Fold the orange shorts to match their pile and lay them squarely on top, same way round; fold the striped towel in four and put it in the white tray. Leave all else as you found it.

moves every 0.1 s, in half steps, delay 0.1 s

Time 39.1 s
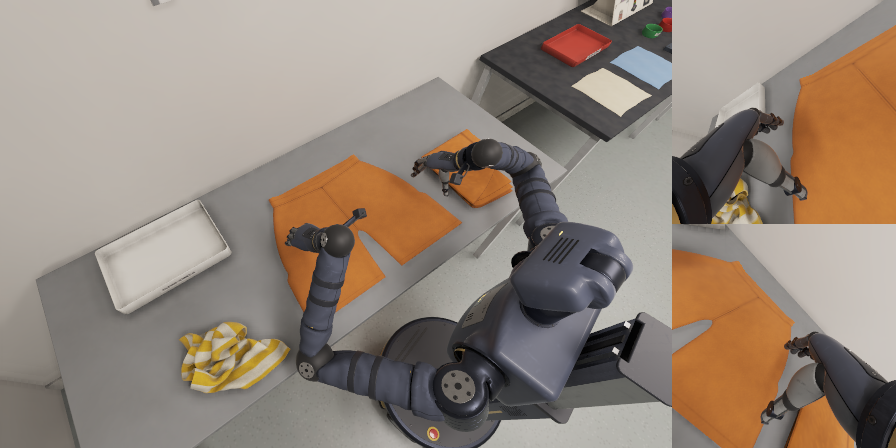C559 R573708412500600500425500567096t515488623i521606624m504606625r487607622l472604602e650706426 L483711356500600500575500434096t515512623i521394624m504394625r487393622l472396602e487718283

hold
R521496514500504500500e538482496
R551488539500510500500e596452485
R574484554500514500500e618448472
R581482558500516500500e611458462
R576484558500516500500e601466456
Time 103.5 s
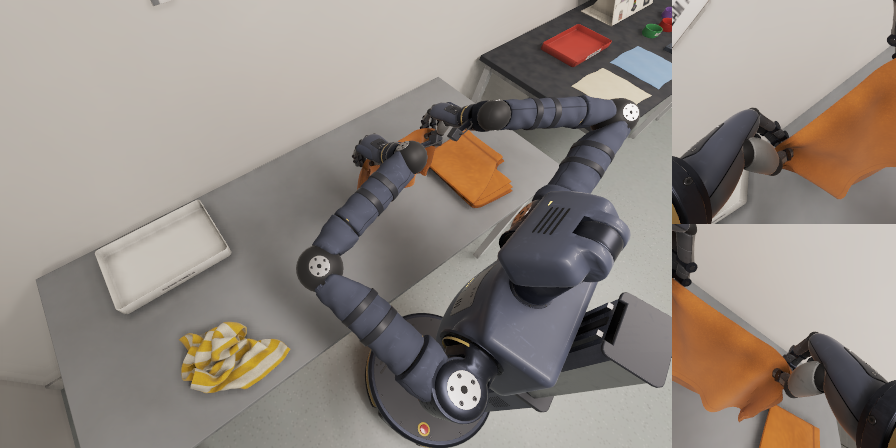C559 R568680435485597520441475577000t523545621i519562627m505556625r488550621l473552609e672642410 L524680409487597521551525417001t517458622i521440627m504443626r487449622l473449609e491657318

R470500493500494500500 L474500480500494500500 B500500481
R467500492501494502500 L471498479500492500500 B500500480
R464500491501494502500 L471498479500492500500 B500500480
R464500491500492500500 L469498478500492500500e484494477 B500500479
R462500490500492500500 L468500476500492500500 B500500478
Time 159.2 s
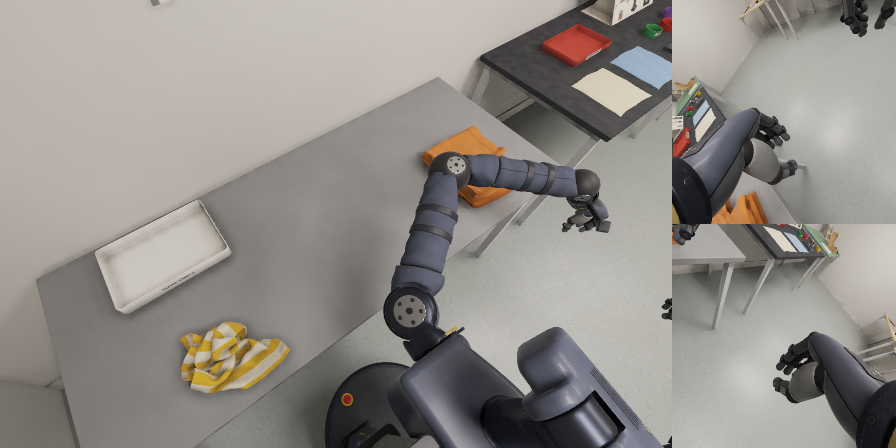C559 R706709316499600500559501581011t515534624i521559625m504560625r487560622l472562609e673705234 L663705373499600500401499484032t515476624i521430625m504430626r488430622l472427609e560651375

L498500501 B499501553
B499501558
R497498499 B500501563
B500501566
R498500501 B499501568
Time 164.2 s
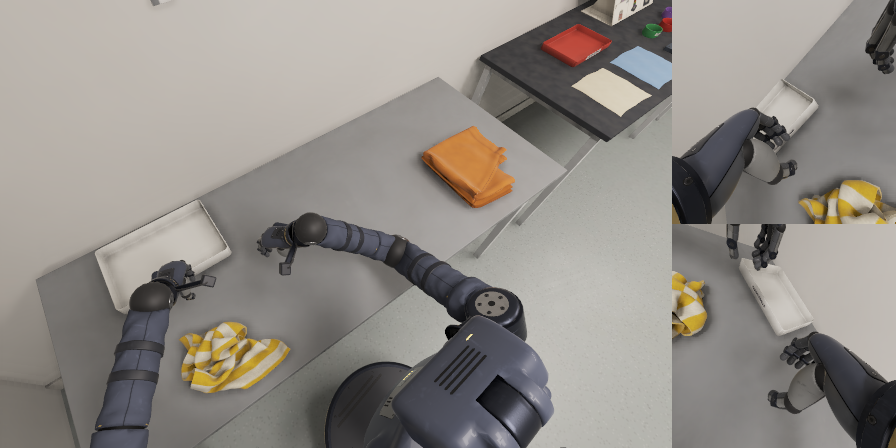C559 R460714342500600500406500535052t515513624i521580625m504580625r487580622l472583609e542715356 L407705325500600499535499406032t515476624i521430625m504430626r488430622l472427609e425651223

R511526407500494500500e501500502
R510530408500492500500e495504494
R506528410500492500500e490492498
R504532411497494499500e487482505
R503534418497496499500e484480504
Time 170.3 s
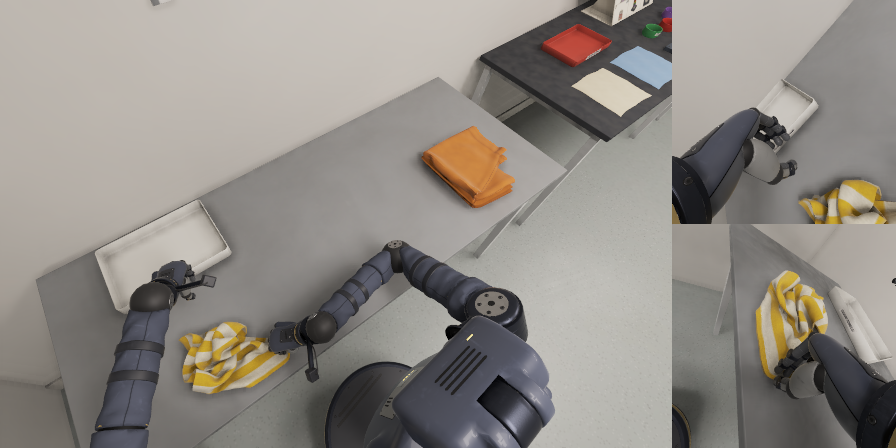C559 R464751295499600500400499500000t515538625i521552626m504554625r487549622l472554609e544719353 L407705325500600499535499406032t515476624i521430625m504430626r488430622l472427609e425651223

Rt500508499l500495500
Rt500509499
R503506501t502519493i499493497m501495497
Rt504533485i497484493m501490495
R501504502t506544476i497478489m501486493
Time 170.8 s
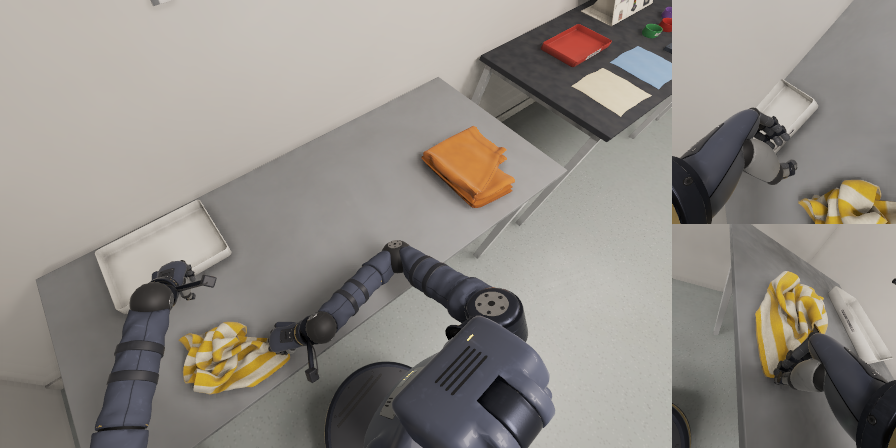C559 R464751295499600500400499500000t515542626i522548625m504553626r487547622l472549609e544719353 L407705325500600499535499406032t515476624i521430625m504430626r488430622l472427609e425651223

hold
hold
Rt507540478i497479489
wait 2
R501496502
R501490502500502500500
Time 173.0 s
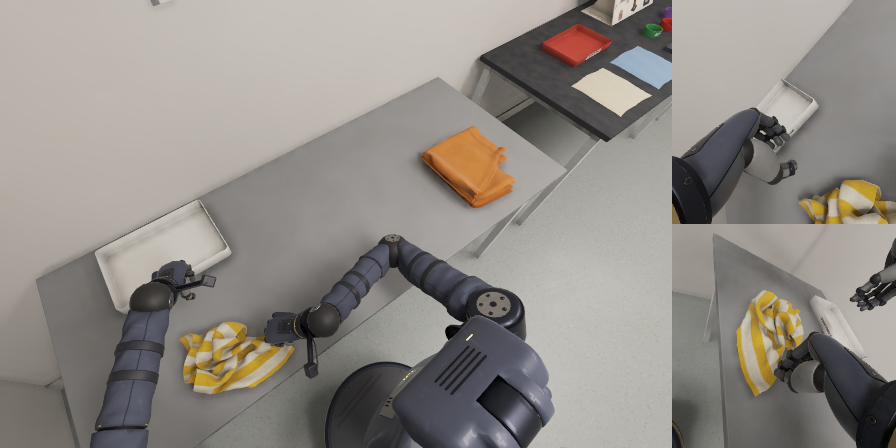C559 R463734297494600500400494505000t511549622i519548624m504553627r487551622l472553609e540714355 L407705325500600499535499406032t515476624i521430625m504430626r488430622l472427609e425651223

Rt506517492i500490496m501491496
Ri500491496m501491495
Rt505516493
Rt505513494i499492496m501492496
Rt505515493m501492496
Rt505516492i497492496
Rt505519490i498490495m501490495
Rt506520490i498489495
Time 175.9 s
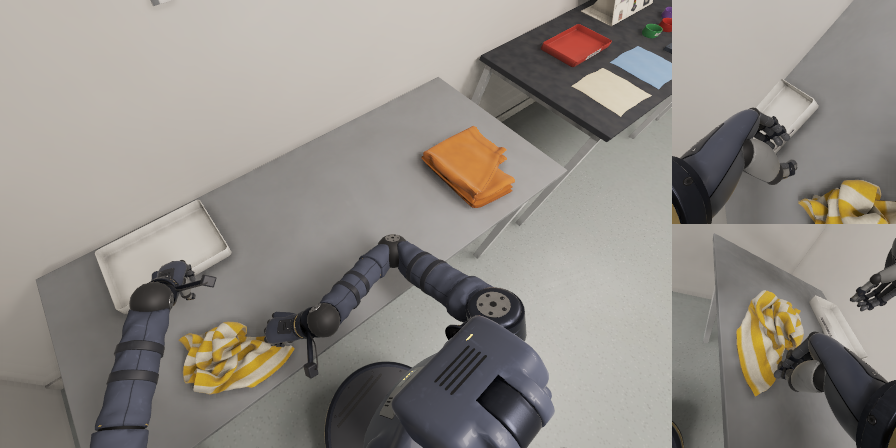C559 R463734297494600500400494505000t513555620i521545623m502554627r487551622l472553609e540714355 L407705325500600499535499406032t515476624i521430625m504430626r488430622l472427609e425651223

Rt506522487i498488494
Rt506519488
Rt505521487
Rt505523485i497487493m499486492
Rt504522486i497488494m499487493r500501500l500501500
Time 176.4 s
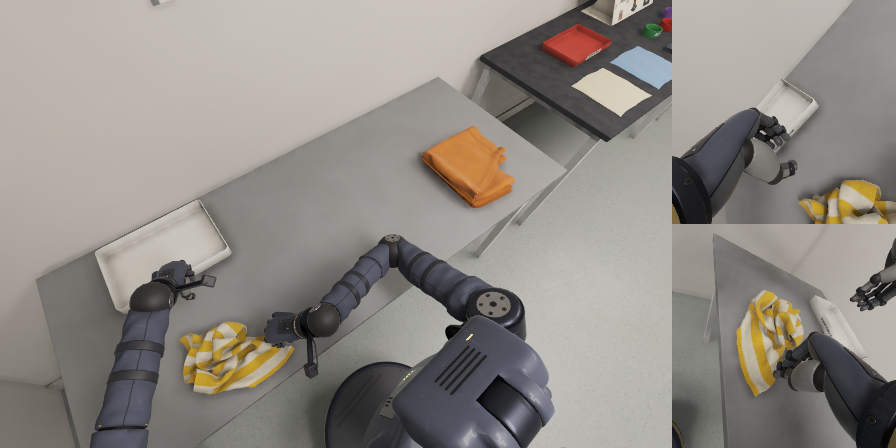C559 R463734297494600500400494505000t514556619i522544623m503553626r487551622l472553609e540714355 L407705325500600499535499406032t515476624i521430625m504430626r488430622l472427609e425651223

R499504498t503504497i499499499m501500498r500509501l498508501
R499510498t503476505i501520503m502516501r498520501l499520501
R497514499499498498500t502461506i501528503m501522501r499522501l500523500
R497514499t502462507i500527503m499523501r501513499l501515500
R497516499501498497500t503466505i501525502m501516500r502510499l501510499
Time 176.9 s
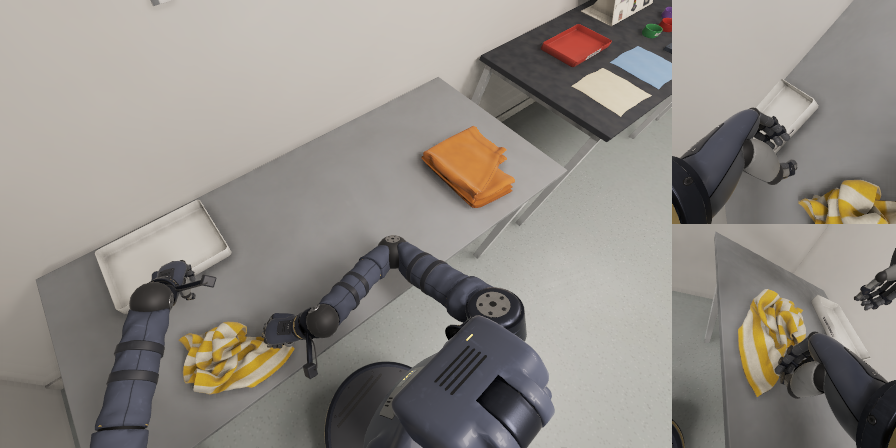C559 R463737297495600500400495504027t514528624i522568626m503572626r487573622l471576610e540715355 L407705325500600499535499406032t515476624i521430625m504430626r488430622l472427609e425651223

R497516499i499510499r501506499l501505499
R496518497499498498500t500495500
R496520497499498498500
R496520497499496498500
R496518497
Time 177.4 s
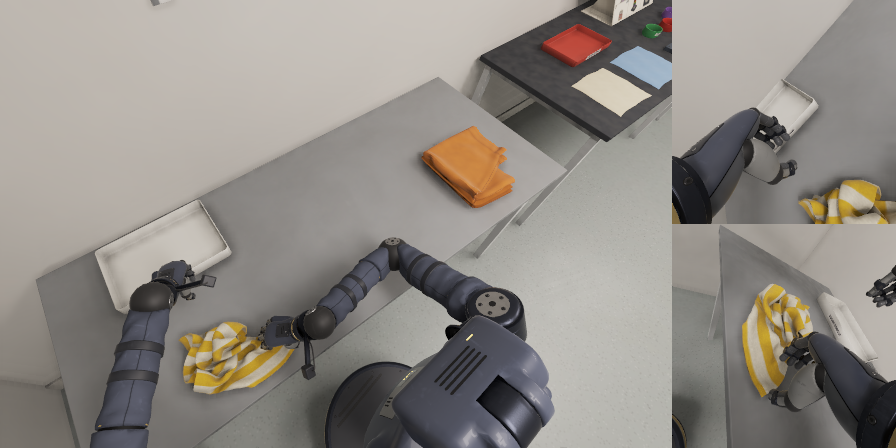C559 R462742296497600500400497501048t515515625i521578625m504578625r488579622l472581609e541716354 L407705325500600499535499406032t515476624i521430625m504430626r488430622l472427609e425651223

R497518499501498497500e500500500
R497518499501498497500e498498501
R496518497
R498518496499498498500
R499516498
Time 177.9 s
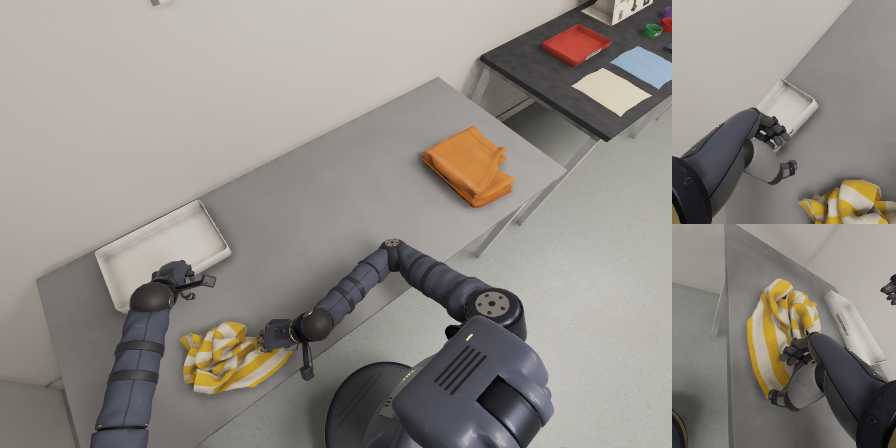C559 R461747296499600500400499500048t515515625i521578625m504578625r488579622l472581609e541717353 L407705325500600499535499406032t515476624i521430625m504430626r488430622l472427609e425651223

R497514499499498498500
R497512499
R499508498502498499500
R500504500
R500502500500500500500
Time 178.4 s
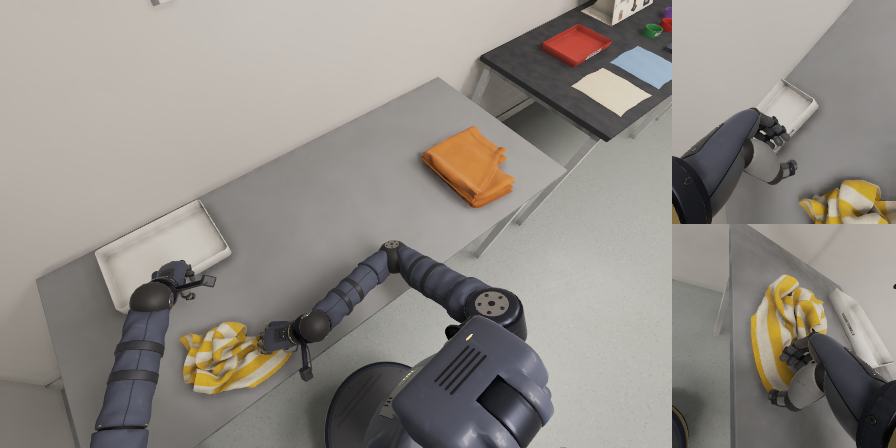C559 R461750295500600500400500498048t515515625i521578625m504578625r488579622l472581609e541718353 L407705325500600499535499406032t515476624i521430625m504430626r488430622l472427609e425651223

R500500500
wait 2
R500502500
R500504500
hold
R500502500
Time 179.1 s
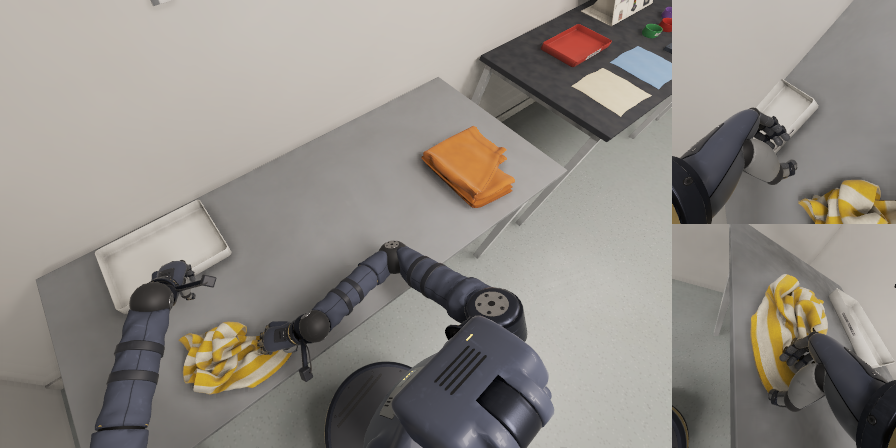C559 R461750295500600500400500498048t515515625i521578625m504578625r488579622l472581609e541718353 L407705325500600499535499406032t515476624i521430625m504430626r488430622l472427609e425651223

R500504500
hold
R502504499
hold
R500504500
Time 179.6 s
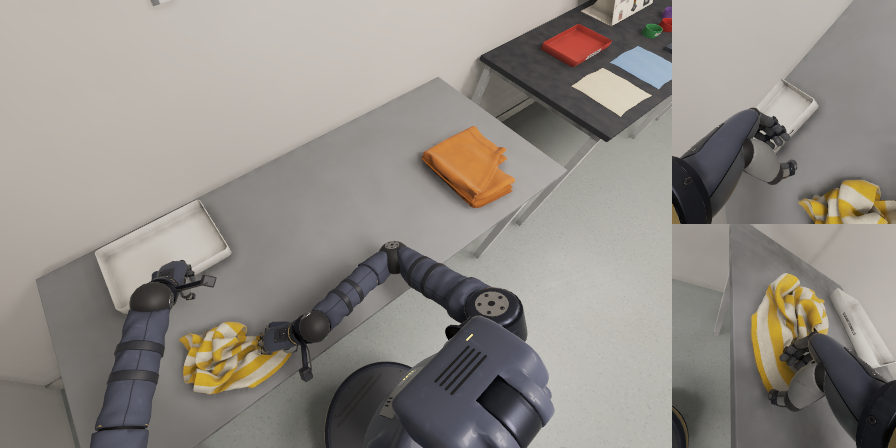C559 R461751295500600500400500499048t515515625i521578625m504578625r488579622l472581609e541719352 L407705325500600499535499406032t515476624i521430625m504430626r488430622l472427609e425651223

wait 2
R500504500
Ri500500501
hold
Rt500500499
Ri500501500
Rt500505500i500494500m500495501r500495500l500494500
R502506499m500495500
Ri500494500m500495500r500495500l500494500
R503506501t500504500i500493499m500494500r500495500l500494500
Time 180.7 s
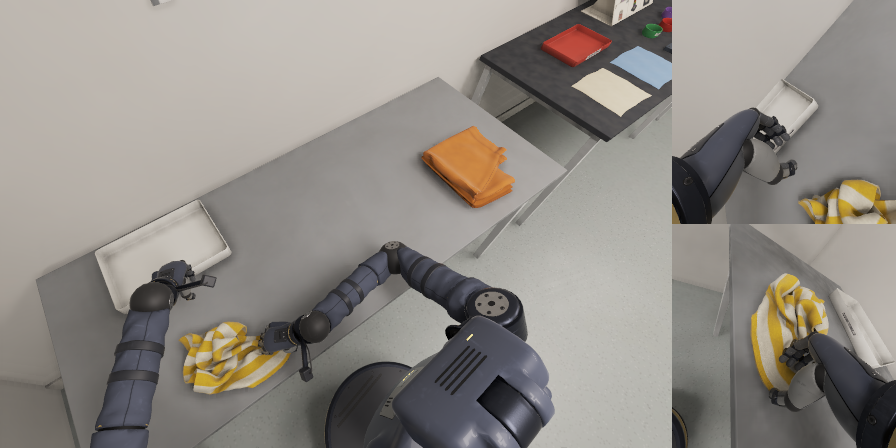C559 R460751295499600500400499499040t515519624i521573626m504574625r488574622l472576609e541719352 L407705325500600499535499406032t515476624i521430625m504430626r488430622l472427609e425651223

Rt500504500i500493499r500495500l500495500
Rt500504500i500494500m500495500r500495500l500495500
Rt500504500i500495500m500495500r500495500l500495500
Rt500505500i500495500m500495500r500495500l500495500
Rt500505500i500494500m500495500r500495500l500495500
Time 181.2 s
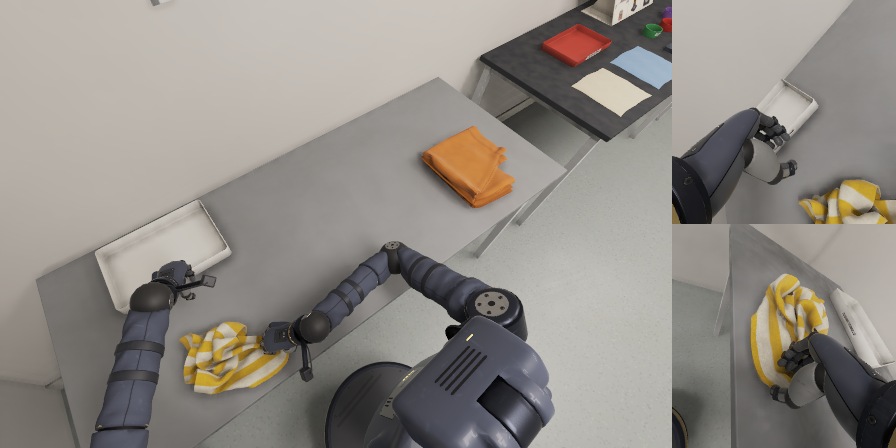C559 R461751295499600500400499498028t515523624i521566626m504566625r488567622l472567609e541719352 L407705325500600499535499406032t515476624i521430625m504430626r488430622l472427609e425651223

Rt500505500i500495500m500495500r500495500l501495500
R502508499t500505500i500494500m500495500r500495500l501495500
Rt500505500i500494500m500495500r500495500l500495500
R503506501t500505500i500494500m500495500r500495500l500495500
Rt500506500i500493499m500495500r500495500l500495500
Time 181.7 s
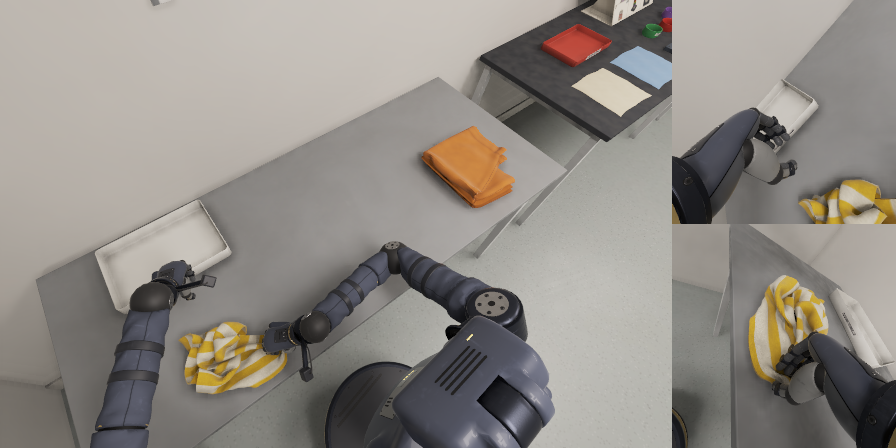C559 R461751295499600500400499498012t515531625i521557626m504558625r488558622l472559609e542719352 L407705325500600499535499406032t515476624i521430625m504430626r488430622l472427609e425651223

Rt500506500i500493499m500495500r500495500l500495500
Rt500506500i500494499m500495500r500495500l500495500
Rt500507499i500494499m500495500r500495500l500495500
R500508500t500508499i500494499m500495500r500495500l500495500
R500508500t500503499m500494499r500495500
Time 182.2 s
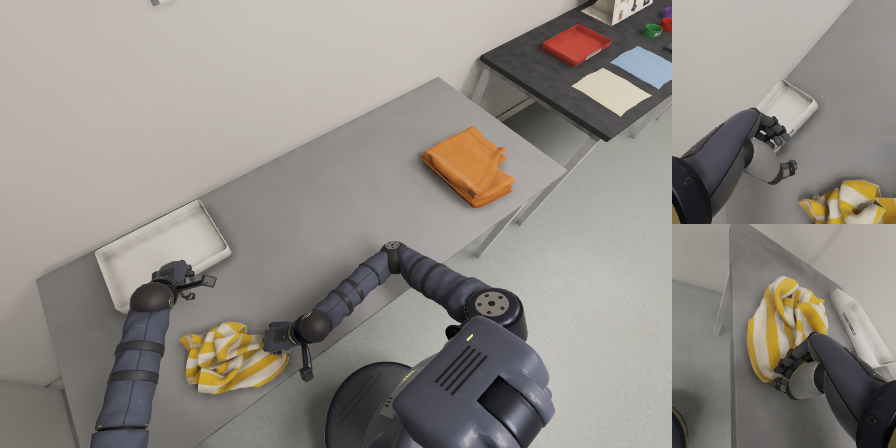C559 R461751295499600500400499499003t515534625i522552626m504553626r488551622l472552609e541719352 L407705325500600499535499406032t515476624i521430625m504430626r488430622l472427609e425651223

Rt501514496i499493498m500496498
R503506501t503530488i498486494m501492496
R503506501t505543479i497479490m501489494
Rt506543477i496478489m501488494
hold
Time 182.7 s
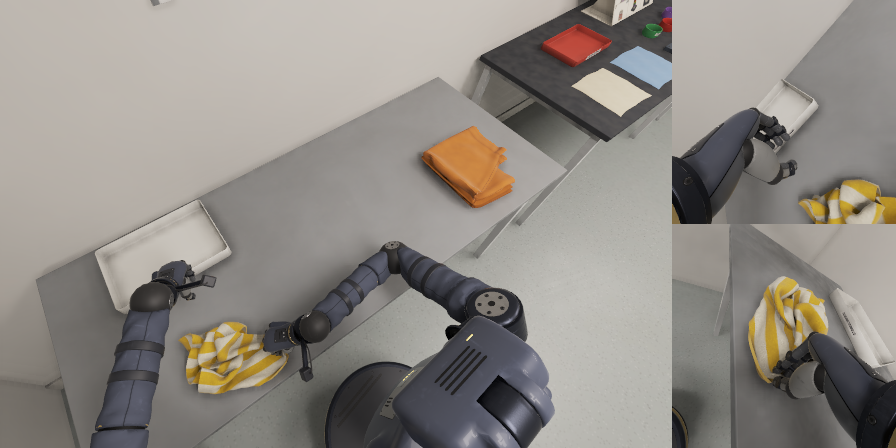C559 R461751295499600500400499498000t515536625i523550626m502550625r488547622l472549609e541719352 L407705325500600499535499406032t515476624i521430625m504430626r488430622l472427609e425651223

Rt506543477i496477488
Rt506542477i497477488
hold
Rt506542477m504488494
R500502500 L497500499t500506500i500494500m500494500r500493500l500494500
R499490503 L496496496503502501500t500515500i500486500m500486500r500485500l500486500
R499478503499502503500 L491494491505504502500t500520500i500481500m500482500r500484500l500483499
R498466501i496476488 L489490488507504501500m500486500r500486499
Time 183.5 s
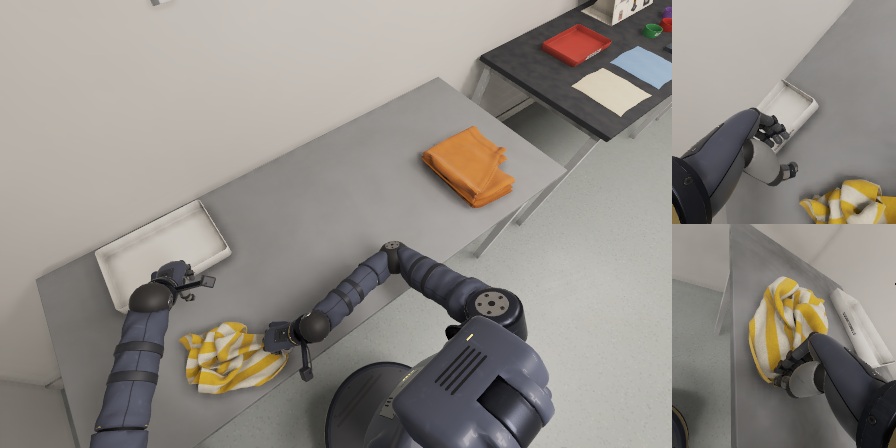C559 R461750296499600500400499499000t515537625i522551626m501550626r488547622l472549609e541718353 L406704324499600501534501406051t515486624i521420626m504420626r488419622l472417609e424652221

R499462503502502504500 L488490486507504501500
R497460504502502504500 L488490486507504501500r500496500
R498458505500504504500t506543477 L487490487507504501500
R498456505500504504500 L487488487508504503500
R499454507500506504500i496475487 L487488484508504503500
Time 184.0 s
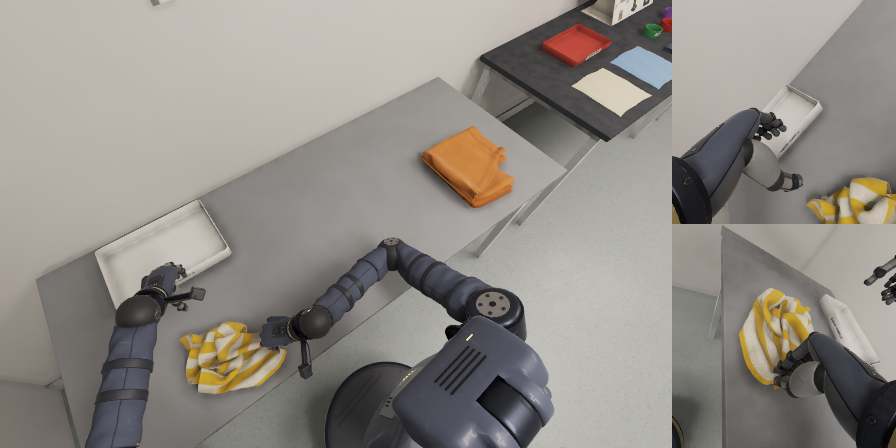C559 R460739297495600500400495501000t515538625i522551626m501550626r488547622l472549609e539714354 L402702321498600508530508405073t514498624i521410626m504409626r488409622l472409608e423654215

R497452508500506504500m504487493 L487488484508506503500
R498448510502506504500 L486488485510506502500
R497448513502506504500e489470510 L486488485510506502500
R498446514501506506500e492470511 L487488484510506502500
R500444518501506506500e491470509 L487486484510506502500
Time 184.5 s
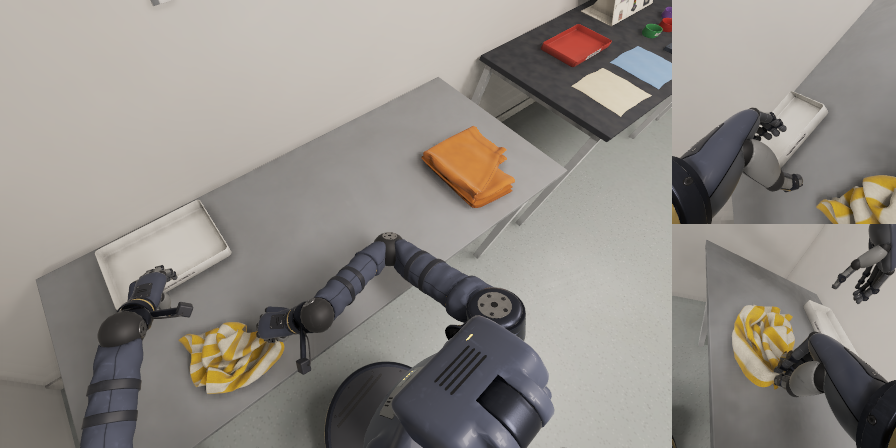C559 R459725299491600501401491507000t514538625i521551626m501550626r488547622l472549609e536708356 L398698317497599516525517405073t514498624i521410626m504409626r488409622l472409608e423657207

R500442518501506506500 L490488485510506502500
R499442521501508506500 L488488486510506502500
R499440521501508506500 L488488486510508502500
R500440522501508506500 L489488488512508501500
R500440522501508506500e498448519 L492486488513506503500
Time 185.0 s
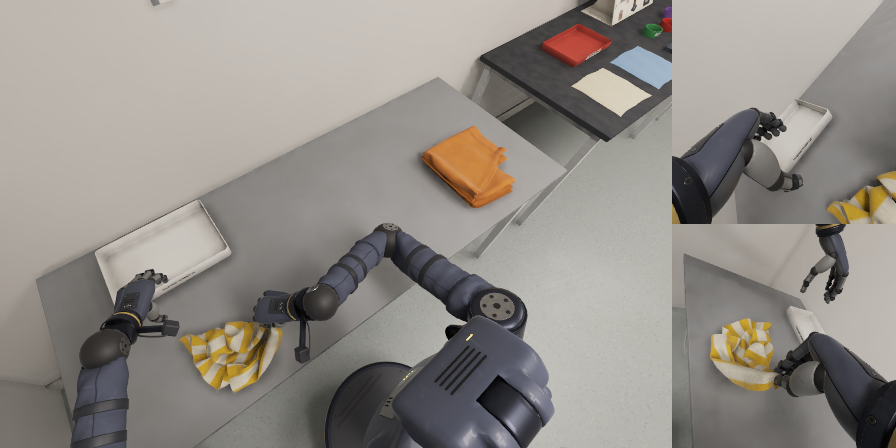C559 R459709305485599503402485514000t514538625i521551626m501551626r488547622l472549609e534700358 L395695313496596526518526405073t514498624i521410626m504409626r488409622l472409608e423660201

R503438523501508506500e504438525 L492488488513506503500
R503436523501508506500e503448519 L493486490513508503500
R505436522501508506500 L494488492513508503500
R505436524501508506500 L496490493513508503500
R505438524501508506500 L500490496512508501500
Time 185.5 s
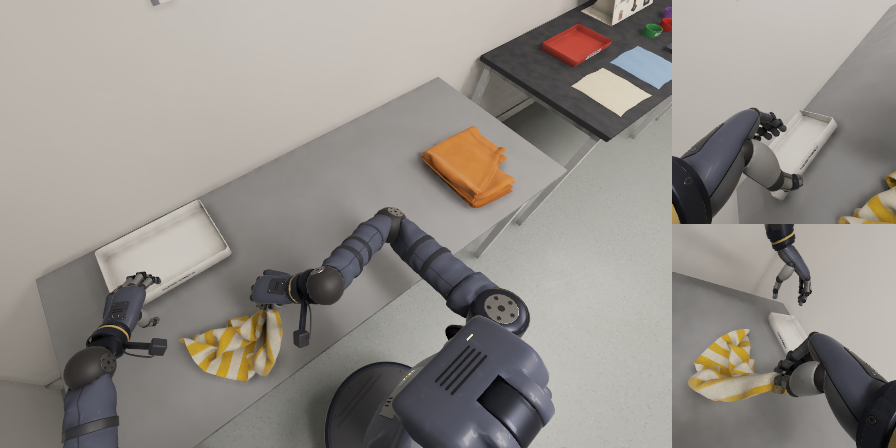C559 R459692311479598505405479521000t514538625i521552626m501551626r488547622l472549609e535687363 L393691311496592538511538408073t514498624i521410626m504409626r488409622l472409608e424665197

R507436523501508506500 L501490497512508501500
R509436522501508506500 L501490497511508499500
R510436520503508505500 L503490496511508499500
R510436520503508505500 L505492493511508499500
R511436521503508505500e505452506 L507492492511508499500
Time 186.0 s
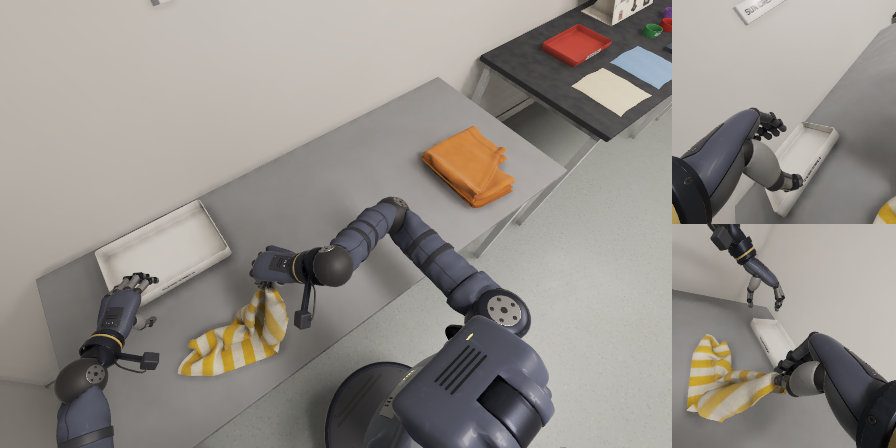C559 R461674318474596508408473527000t514538625i521552626m501551626r488547622l472549609e535677364 L394688311499588548504548412073t514498624i521410626m504409626r488409622l472409608e424669194

R513438522503508505500e519436511 L510490493511508499500
R514438524503508505500e521438510 L513490491511508499500
R514438524502508504500e522444509 L515492490510508497500
R514438524502508504500e529438508 L518492491510508497500
R514440524503508505500e528446506 L519494488511508499500
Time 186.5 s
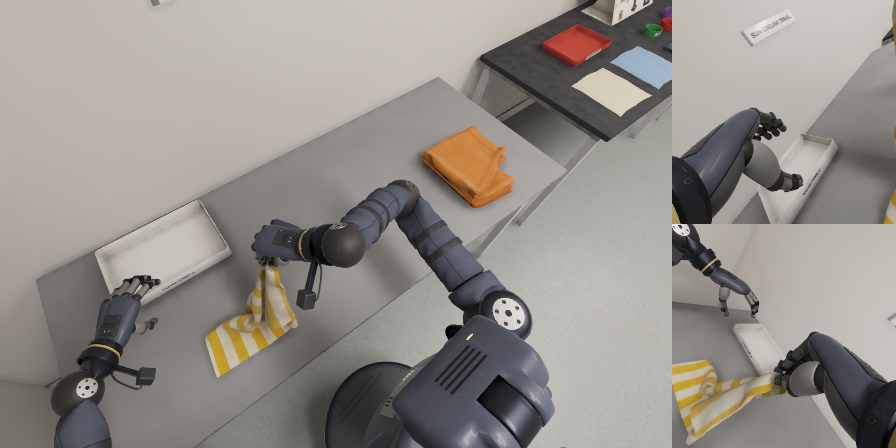C559 R465657324471595512411468534000t514539625i521552626m501551626r488547622l472549609e541661366 L397686308504583556498556417073t514498624i521410626m504409626r488409622l472409608e425672190

R515440526503508505500e524454503 L519492488509508500500
R517442525503508505500e530450503 L521492489509508500500
R517442525503508505500e530452501 L523492488511508499500
R517444525500508504500e522464500 L525494487510508497500
R519446524500508504500 L524494490510508497500
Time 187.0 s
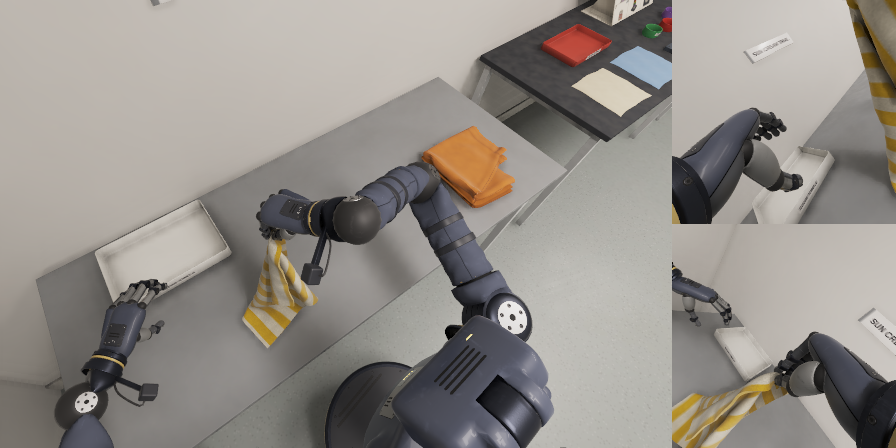C559 R469641331467593517416463539000t514539625i521552626m501551626r488547622l472549609e548648367 L403683306509577563492564423073t514498624i521410626m504409626r488409622l472409608e426675186

R519448524503508505500 L524496490508508498500
R517448525503506505500 L527494491509508500500
R517450525502506504500e525468496 L529494490509508500500
R519452524502508504500e536458495 L529496490508506498500e507520487
R520452521502508504500e530466496 L529496490508506498500e506524490
